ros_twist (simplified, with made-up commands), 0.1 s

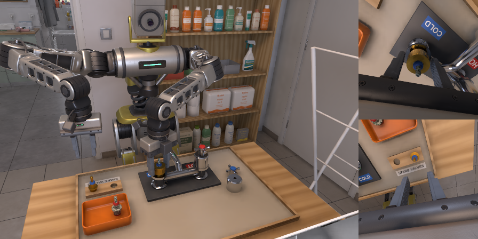R 429 -301 995, 0 0 -100, -10 -100 0, 36. L 490 -87 927, 0 0 -100, -39 92 0, 52. Base. Camera 1138 -274 1437, -84 33 -44, 35 94 2

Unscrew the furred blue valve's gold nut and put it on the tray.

right_twist: {linear: {x: 0.000, y: 0.000, z: 0.000}, angular: {x: 0.00, y: 0.00, z: 0.00}}
right_gripper: {position: 0.036}
left_twist: {linear: {x: 0.000, y: 0.000, z: 0.000}, angular: {x: 0.00, y: 0.00, z: -2.03}}
left_gripper: {position: 0.052}
cmd_vel: {linear: {x: 0.000, y: 0.000}, angular: {z: 0.00}}
